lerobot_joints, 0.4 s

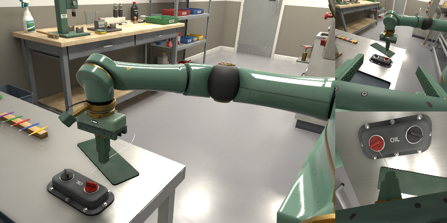R joints 98 0 -81 54 -136 116 -86, 594 3 923, -2 1 -100, 98 18 -2, 0. L joints 34 61 18 105 -86 102 -75, 453 337 1143, 34 -89 -31, -94 -33 -8, 110. Torso joints 252. Camera 138 364 1312, 54 -73 -41, -79 -61 5
{"right_j1.pos": 97.6, "right_j2.pos": -0.1, "right_j3.pos": -81.4, "right_j4.pos": 53.5, "right_j5.pos": -135.6, "right_j6.pos": 116.4, "right_j7.pos": -85.8, "right_grip.pos": 0, "left_j1.pos": 34.0, "left_j2.pos": 61.4, "left_j3.pos": 18.4, "left_j4.pos": 105.2, "left_j5.pos": -86.2, "left_j6.pos": 102.2, "left_j7.pos": -75.0, "left_grip.pos": 100, "t1.pos": 251.7}

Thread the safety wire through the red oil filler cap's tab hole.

{"right_j1.pos": 96.6, "right_j2.pos": -0.3, "right_j3.pos": -80.7, "right_j4.pos": 54.5, "right_j5.pos": -136.6, "right_j6.pos": 116.1, "right_j7.pos": -78.9, "right_grip.pos": 0, "left_j1.pos": 34.0, "left_j2.pos": 61.4, "left_j3.pos": 18.4, "left_j4.pos": 105.3, "left_j5.pos": -86.2, "left_j6.pos": 102.2, "left_j7.pos": -75.0, "left_grip.pos": 100, "t1.pos": 251.8}
